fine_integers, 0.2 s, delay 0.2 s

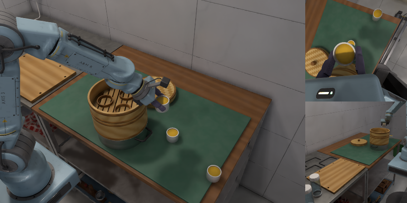R 444 -314 246, 37 -55 -75, -83 -56 0, 48. Camera -89 -676 865, 59 44 -68, 58 -81 -3
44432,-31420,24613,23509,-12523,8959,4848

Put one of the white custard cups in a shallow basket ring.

45629,-22155,27588,24153,-11677,9113,3945
